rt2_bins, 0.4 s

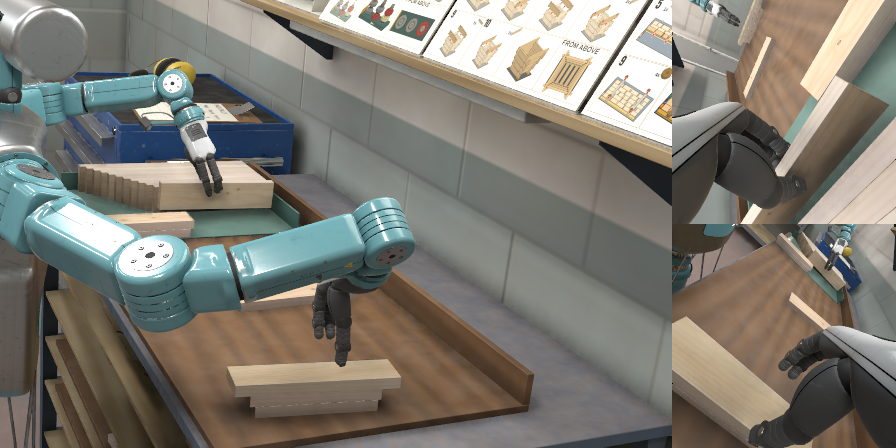R 470 -496 107, 0 0 -100, 13 99 0, 69, tips 15 5 125, 22 88 126, 4 88 126. L 562 318 83, 34 0 -94, -1 100 0, 12, tips 16 -30 124, 22 -56 126, 4 -57 125. Base. Camera -123 -1660 696, 42 85 -31, 90 -42 10

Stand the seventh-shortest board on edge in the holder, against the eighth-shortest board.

0 135 126 103 128 128 128 73 128 128 128 128 128 128 128 128 128 132 130 118 125 125 128 255 128 128 128 128 128 128 128 128 128 128 128 128
